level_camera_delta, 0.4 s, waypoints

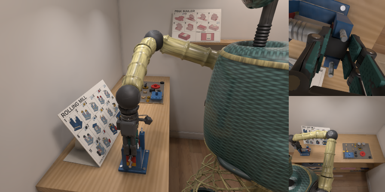R -60 489 524, 0 100 0, -14 0 -99, 31. Base. Camera 624, -1 44 90, 100 1 0

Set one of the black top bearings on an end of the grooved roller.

R500502500500500500515
